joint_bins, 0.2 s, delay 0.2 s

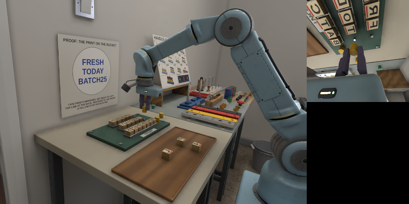R joints -15 29 -15 88 -13 75 68, 592 44 75, 0 -1 -100, 100 -1 0, 19. Torso joints 331. Camera 170 663 291, 50 -83 -25, -84 -53 8

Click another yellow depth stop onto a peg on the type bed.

128 128 128 128 128 128 128 60 128
